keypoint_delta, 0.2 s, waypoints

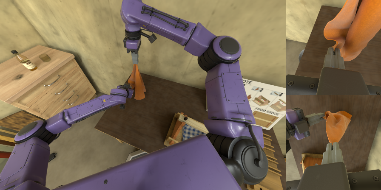R -40 317 450, 0 100 1, 18 -1 98, 2. L -93 512 418, 12 63 76, 95 16 -28, 2. Base. Head -17 55. Camera 711, 0 82 58, 100 0 0

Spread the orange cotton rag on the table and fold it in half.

R498501453498499494501500502 L475465490510519479522518483 B500500500 E500500
